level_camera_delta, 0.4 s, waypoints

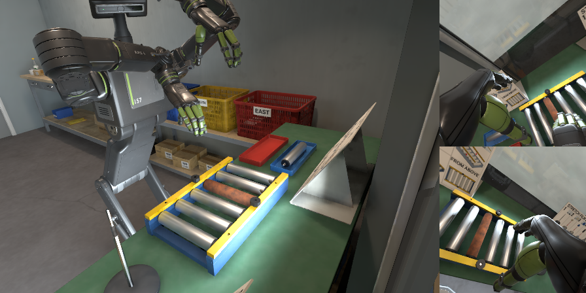R -109 279 752, 0 100 2, 69 1 -72, 96, tips 15 -12 123, 21 106 124, 4 106 125, -13 107 122, -28 104 102. L -21 87 720, 0 100 0, -80 0 59, 96, tips 15 12 123, 21 -106 124, 4 -106 125, -13 -107 122, -28 -104 102. Base. Camera 562, -3 43 90, 100 6 0

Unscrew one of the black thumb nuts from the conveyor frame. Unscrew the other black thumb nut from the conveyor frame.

R501500502500500500500 L502500502500500500500 B503448490
